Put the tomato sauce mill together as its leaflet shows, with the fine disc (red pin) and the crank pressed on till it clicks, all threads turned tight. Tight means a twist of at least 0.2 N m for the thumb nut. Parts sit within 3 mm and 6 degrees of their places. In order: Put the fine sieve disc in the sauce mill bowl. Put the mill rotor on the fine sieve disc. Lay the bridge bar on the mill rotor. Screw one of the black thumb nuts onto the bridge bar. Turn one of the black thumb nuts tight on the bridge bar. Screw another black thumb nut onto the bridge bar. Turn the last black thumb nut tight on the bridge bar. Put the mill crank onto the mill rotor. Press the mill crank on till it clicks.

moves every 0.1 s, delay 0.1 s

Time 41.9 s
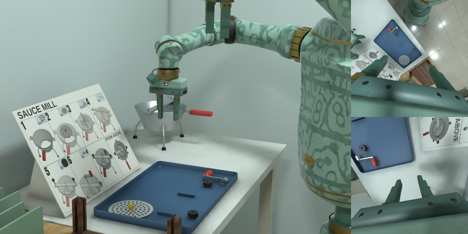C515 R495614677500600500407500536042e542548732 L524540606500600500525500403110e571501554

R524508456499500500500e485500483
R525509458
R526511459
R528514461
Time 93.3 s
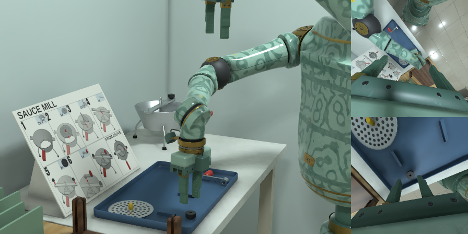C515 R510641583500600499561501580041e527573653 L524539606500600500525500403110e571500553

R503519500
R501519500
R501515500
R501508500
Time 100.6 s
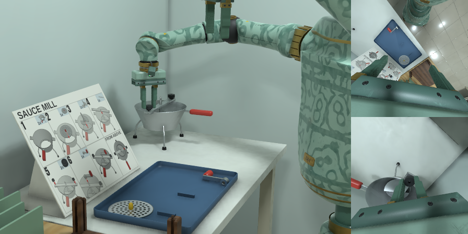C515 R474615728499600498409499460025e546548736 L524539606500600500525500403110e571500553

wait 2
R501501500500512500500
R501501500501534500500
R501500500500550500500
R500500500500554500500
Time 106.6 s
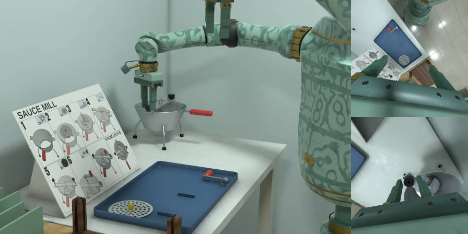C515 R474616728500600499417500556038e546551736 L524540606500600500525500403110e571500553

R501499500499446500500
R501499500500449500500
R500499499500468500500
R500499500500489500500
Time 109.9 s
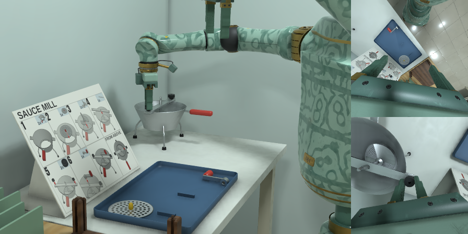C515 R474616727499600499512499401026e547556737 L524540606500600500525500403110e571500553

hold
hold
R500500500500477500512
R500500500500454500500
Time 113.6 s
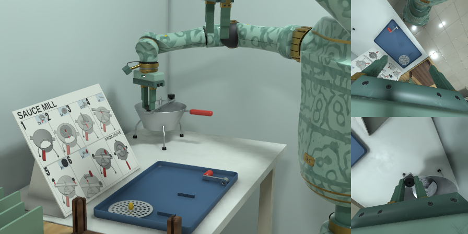C515 R474616727499600499453501588025e546552737 L524540606500600500525500403110e571500553

R501500500500555500500
R501500501500554500500
R501500501500555500500
R501500501500554500500
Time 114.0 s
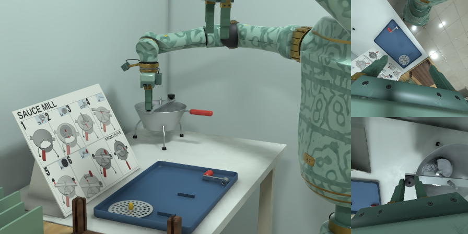C515 R474616727499600499524502597025e547553737 L524540606500600500525500403110e571500553

R501500501500554500500
R501500500500555500500
R501500500500555500500
R501500501500555499500
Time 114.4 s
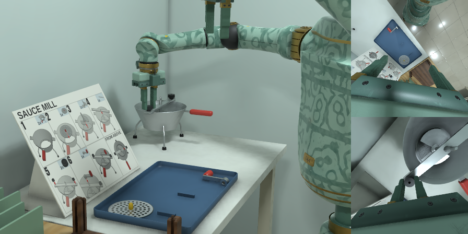C515 R474616727499600499588502547025e547554737 L524540606500600500525500403110e571500553

R501500501500554499500
R501500501500554500500
R501500501500555499500
R501500501500555499500
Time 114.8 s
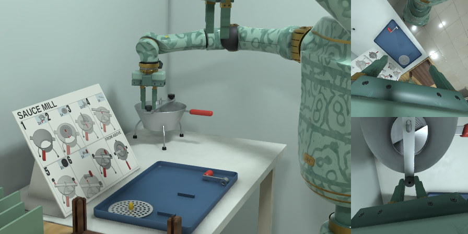C515 R474616727499600498594500467025e547555737 L524540606500600500525500403110e571500553

R501500500501555500500e500499500
R501500500500554499500
R501500501500554499500
R500500501500551500500
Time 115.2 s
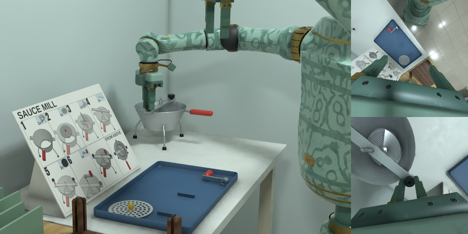C515 R474616727500600499539499408025e547556737 L524540606500600500525500403110e571500553

R500500501500531500500
R501500501500512500500
hold
hold
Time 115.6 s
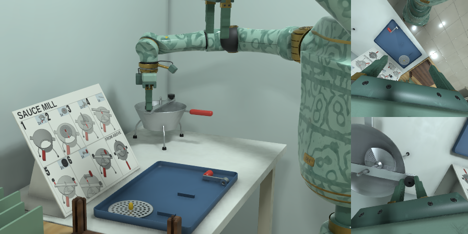C515 R474616727499600499511499401025e547556737 L524540606500600500525500403110e571500553

R501500501500476500513
R501500501500453500500
R501500501500445500500
R500499499500444500500
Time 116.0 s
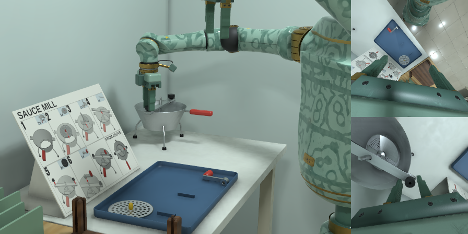C515 R474617728500600499562499422038e547556737 L524540606500600500525500403110e571500554

R500499499500445500500
R500499499500446500500
R500499500500446500500
R500499500500445500500
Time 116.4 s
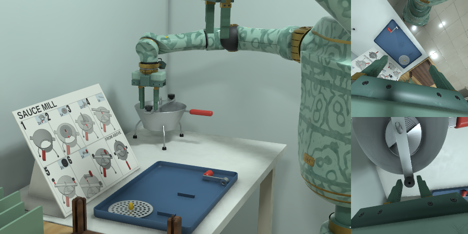C515 R474617728500600499600500493038e547555737 L524540606500600500525500403110e571500553

R500499500500445500500
R501500499500445500500e500494500
R501499499499446500500
R500499500499446500500
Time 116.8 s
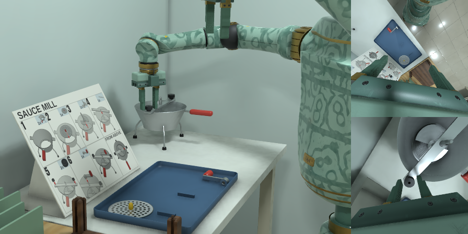C515 R474616727500600499572501570038e546553737 L524540606500600500525500403110e571501553

R501499500500445500500
R501499500500445500500
R500499500500445500500
R500500500500446501500
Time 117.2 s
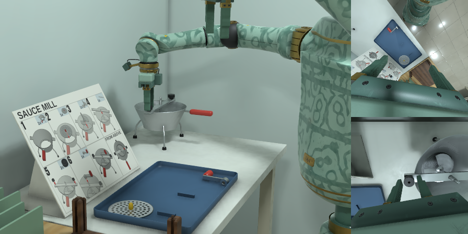C515 R474616727500600499486501599038e546552737 L524540606500600500525500403110e571500553

R501500500500446500500
R501499500500446500500
R500499500499446500500
R500499500499445500500
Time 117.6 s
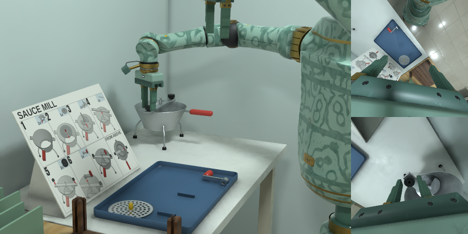C515 R474616728500600499423500564038e546552737 L524540606500600500525500403110e571500553

R500500500500446500500
R501500500500449500500
R501499499500468500500
R501499500500489500500
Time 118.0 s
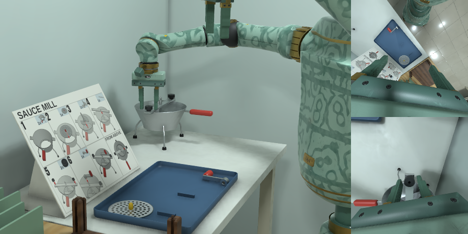C515 R474616727499600499400499500038e546551737 L524540606500600500525500403110e571500553

hold
hold
R500499499
R500498499500504500462
R500498499500523500500
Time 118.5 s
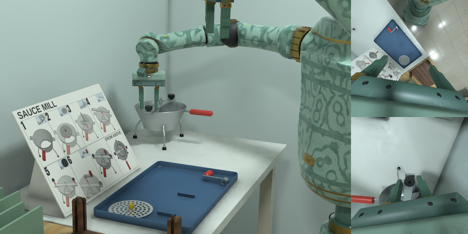C515 R474616727500600499400500502026e546551737 L524540606500600500525500403110e571500553

R501499499500544500500
R501499499500553500500e500498500
R501499500500554500500
R501499500500554500500
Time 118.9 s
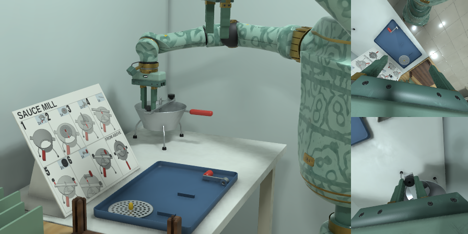C515 R474616727500600499428501569026e546551737 L524539606500600500525500403110e571500553

R500499500500555500500
R500499500500555500500
R500499500500554500500
R501499500501555500500
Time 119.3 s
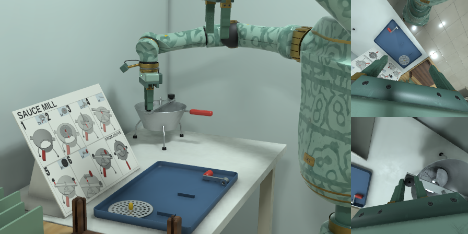C515 R474616727499600498503502600026e547552737 L524540606500600500525500403110e571500553

R501499500500555500500
R501499500500554500500
R501499500500554499500
R501499500500555499500
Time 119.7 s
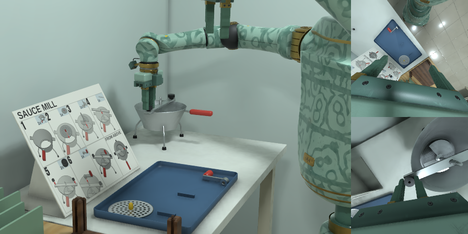C515 R474616727499600498576502565026e547554737 L524540606500600500525500403110e571500553

R501499500501555500500
R501499500501554500500
R501499500500555499500e500499499
R501499500500554499500
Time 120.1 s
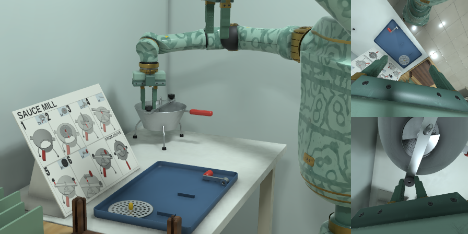C515 R474616727499600499599501488026e547555737 L524540606500600500525500403110e571500553

R501499500500555499500
R501499500500555499500
R501499500500555500500
R501499500500555500500
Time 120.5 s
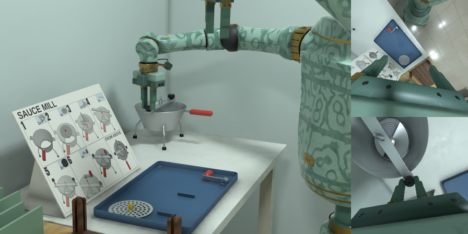C515 R474616727499600499565500424026e547556737 L524540606500600500525500403110e571500553

R501499500500550500500
R501499500500531500500
R501499500500511500500
hold
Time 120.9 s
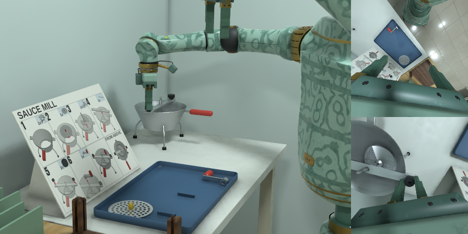C515 R474616727499600499512499401026e547557737 L524540606500600500525500403110e571500553

hold
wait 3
R502498501
hold
hold
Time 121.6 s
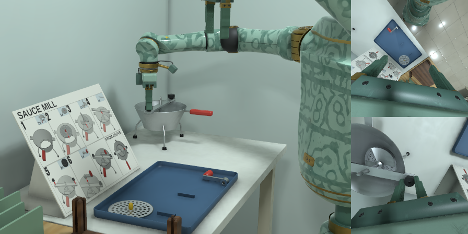C515 R474616727499600498511499401026e547556737 L524540606500600500525500403110e571500553

R501499500
hold
R501499500500487500512
R501499501500465500500
R501499501500450500500
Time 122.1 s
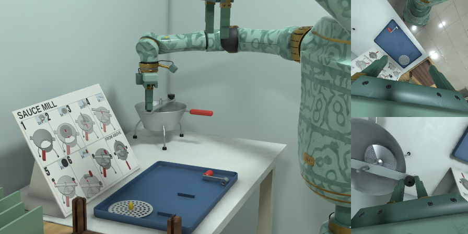C515 R474616728499600498545499411038e547556737 L524540606500600500525500403110e571500553

R500499500500446500500
R500500499500446500500
R500500499500446500500
R501499499500445500500e500495500
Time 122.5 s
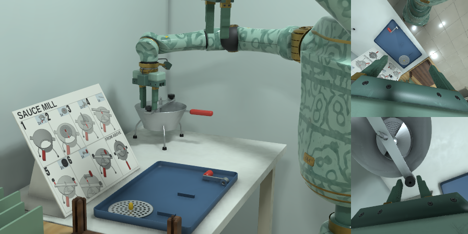C515 R474616727500600498596500473038e547555737 L524540606500600500525500403110e571500553

R501499500500446500500
R501499500500445500500
R500499500500446500500
R500500500500446500500
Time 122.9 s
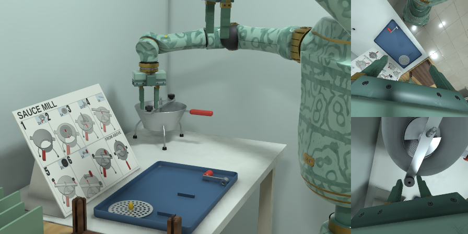C515 R474616727500600499585501553038e547554737 L524539606500600500525500403110e571500554

R501500500500445500500
R501499500500446500500
R500499500499446500500
R500499500499446500500
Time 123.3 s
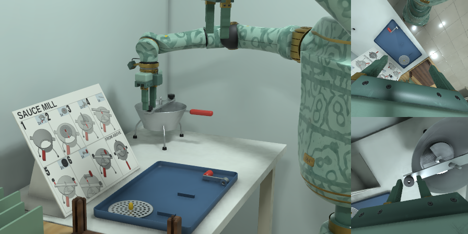C515 R474616727500600499528501596038e546553737 L524540606500600500525500403110e571501554

R501499500500445501500
R501499500500446501500e501494501
R501499500500446500500
R500499500500445500500
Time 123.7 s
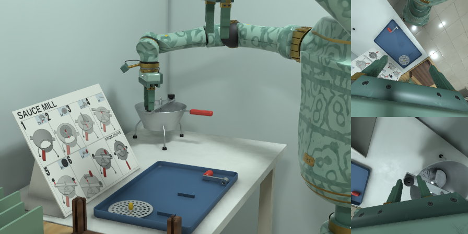C515 R474616728499600499447500585038e547551737 L524539606500600500525500403110e571500553

R500500500500446500500
R500500500500446500500
R501499499500446500500
R501499499499458500500
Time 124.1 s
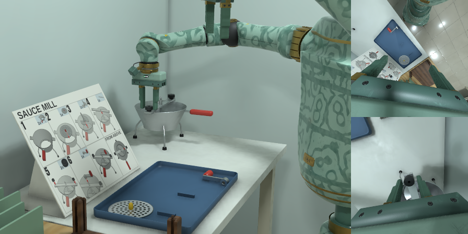C515 R474616727499600499402499518038e547551737 L524540606500600500525500403110e571500553

R500499500499480500500
hold
hold
R501500500
R501500500501513500462
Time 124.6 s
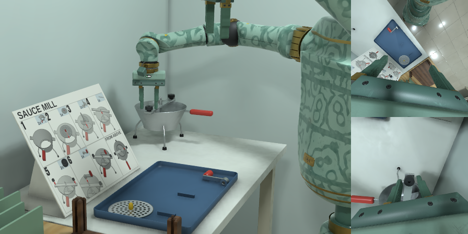C515 R474616727499600498400499500038e547551737 L524540606500600500525500403110e571500553

R500500499501535500500
R500500499500549500500
R500500499500554500500
R500500499500555500500
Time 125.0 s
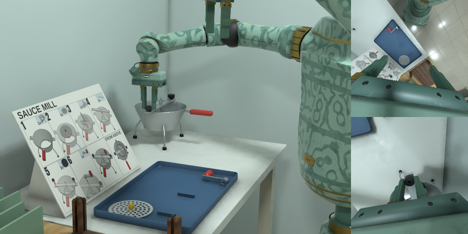C515 R474616727499600499421500561025e547552737 L524539606500600500525500403110e571500553

R500500499500555500500
R500500500500555500500
R500500500500555500500
R500501500500554500500e501499500
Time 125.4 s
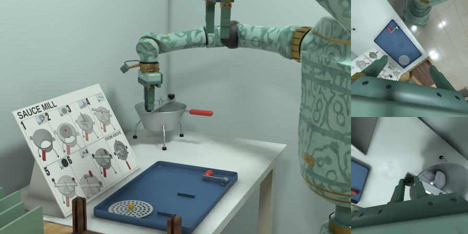C515 R474616727500600499482501598025e547553737 L524539606500600500525500403110e571500553

R500501500500554500500
R500501501500555500500
R500501501500554500500
R500501501500555500500
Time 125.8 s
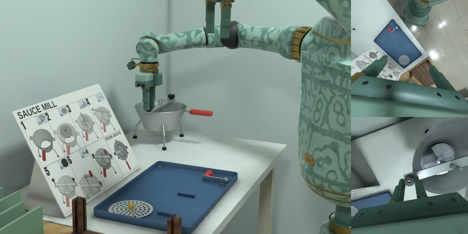C515 R474616727500600499561501579025e547553737 L524540606500600500525500403110e571500553

R500501501500555500500
R500501502501554500500
R501501502501555500500
R501501502501555500500
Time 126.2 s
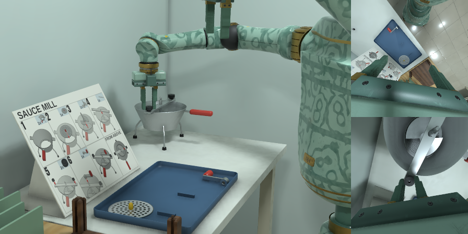C515 R474616727499600499600501508025e547555737 L524540606500600500525500403110e571500553

R501501502500555500500
R501501502500555500500
R502501502500554499500
R502501502500555499500e501499500
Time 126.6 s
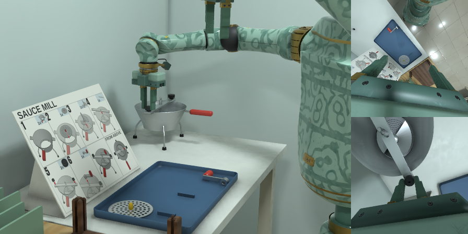C515 R474616727499600498573500431025e547556737 L524540606500600500525500403110e571500553

R502501501500554499500
R502501501500542499500
R502501501500520499500
hold
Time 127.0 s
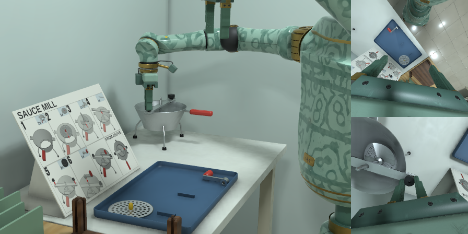C515 R474616727499600499513499401025e547556737 L524540606500600500525500403110e571500553

hold
R501499500500500500500
hold
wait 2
R502500501500476500513
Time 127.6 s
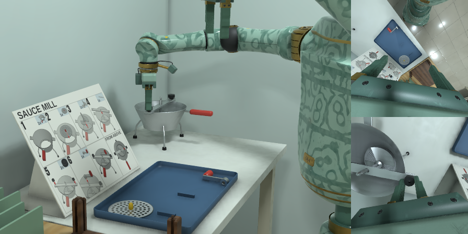C515 R474616727499600499511499401025e547556737 L524540606500600500525500403110e571500553

R502500501500453499500
R502500501500445500500
R501500499500445500500
R501500499500445500500
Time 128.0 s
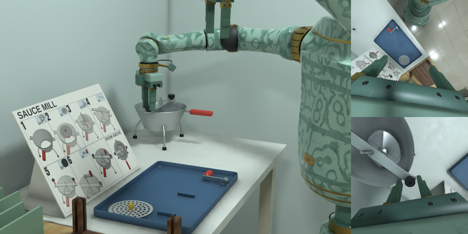C515 R474617727499600499570499429038e547555737 L524540606500600500525500403110e571500553

R500499500500446500500
R500499501500445500500
R500499500500445500500
R501500499500446500500
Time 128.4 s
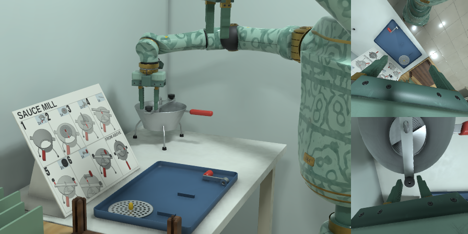C515 R474617727500600499600500504038e547555737 L524540606500600500525500403110e571500553

R501500499500445500500
R500499500500446500500
R500499500499446500500
R500499500499446500500e501496500
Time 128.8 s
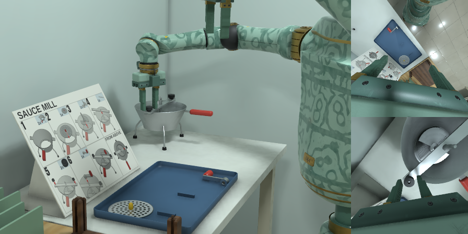C515 R474617727500600499564501577038e546554737 L524540606500600500525500403110e571500553

R501500500500445500500
R501499500500445501500
R500499500500446500500
R500499500500445500500
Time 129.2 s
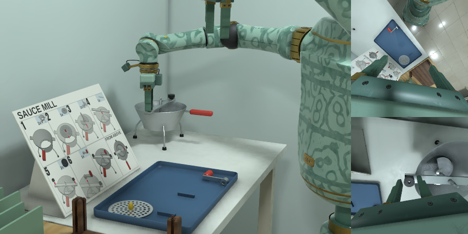C515 R474617727500600499476501597038e546553737 L524539606500600500525500403110e571501554

R500499500499446500500
R501500500500446500500
R501499500500445500500
R501499500499445500500e499494499
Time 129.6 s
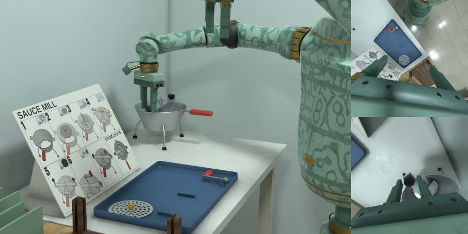C515 R474616727500600499412500547038e546552737 L524540606500600500525500403110e571501554

R500500500499446500500
R500499499500446500500
R501500499500445500500
R501499499500445500500
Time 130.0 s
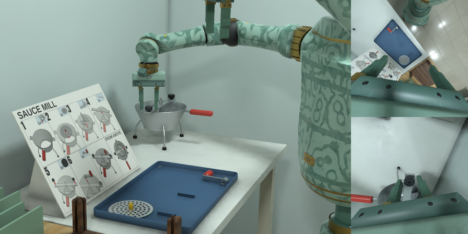C515 R474617727500600499406499466038e546550736 L524540606500600500525500403110e571500553

R501499500500450500500
R500499500500469500500
hold
hold
